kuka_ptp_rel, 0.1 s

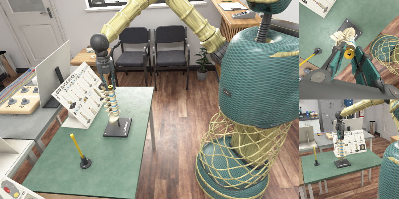R joints 145 23 26 91 144 67 123, 790 -226 320, 0 1 -100, -99 11 0, 25. Torso joints 523. Base. Camera 885 669 860, -26 -76 -60, -92 38 -8

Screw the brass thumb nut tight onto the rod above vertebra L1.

PTP_REL {A1 0.80, A2 -1.77, A3 -2.33, A4 0.03, A5 2.67, A6 -1.11, A7 9.55}
GRIP(14.2)
